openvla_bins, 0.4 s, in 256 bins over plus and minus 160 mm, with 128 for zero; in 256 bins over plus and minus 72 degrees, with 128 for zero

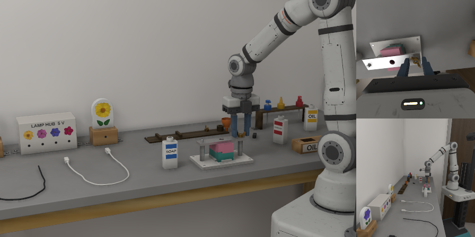R 202 45 1756, 1 96 28, 94 -10 31, 33. Base. Camera 613, -1 -96 -27

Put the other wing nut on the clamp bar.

125 102 129 128 120 126 76 128 128 128
